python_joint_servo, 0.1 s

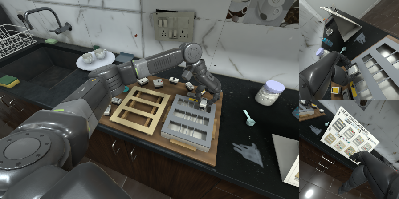R joints -34 69 69 120 91 -89 -1, 308 -465 225, 0 0 -100, 97 24 0, 96, tips 15 -12 123, 21 106 124, 4 106 125, -13 107 122, -28 104 102. L joints 71 36 -63 78 94 -71 -41, 545 134 90, 0 1 -100, -26 97 1, 19, tips 15 -28 124, 23 -62 125, 7 -62 125, -10 -42 56, -22 -41 51. Torso joints 309. Base. Head 38 44. Camera 70 49 542, 54 44 -72, 61 -79 -2
right.servo_j([-0.586, 1.202, 1.209, 2.090, 1.586, -1.552, -0.025])
right.gripper.move(0.096)
right.move_thumb(0.015, -0.012, 0.123)
right.move_index(0.021, 0.106, 0.124)
right.move_middle(0.004, 0.106, 0.125)
right.move_ring(-0.013, 0.107, 0.122)
right.move_little(-0.028, 0.104, 0.102)
left.servo_j([1.240, 0.623, -1.100, 1.355, 1.635, -1.246, -0.708])
left.gripper.move(0.019)
left.move_thumb(0.015, -0.028, 0.124)
left.move_index(0.023, -0.062, 0.125)
left.move_middle(0.007, -0.062, 0.125)
left.move_ring(-0.010, -0.042, 0.056)
left.move_little(-0.022, -0.041, 0.051)
torso.move(0.309)
base.move(0.000, 0.000, 0.000)
head.move(0.662, 0.775)

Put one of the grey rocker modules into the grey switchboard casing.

left.servo_j([1.239, 0.624, -1.101, 1.356, 1.634, -1.245, -0.706])
left.gripper.move(0.004)
left.move_thumb(0.017, -0.050, 0.117)
left.move_index(0.022, -0.052, 0.121)
left.move_middle(0.006, -0.051, 0.120)
left.move_little(-0.021, -0.041, 0.051)
head.move(0.661, 0.775)
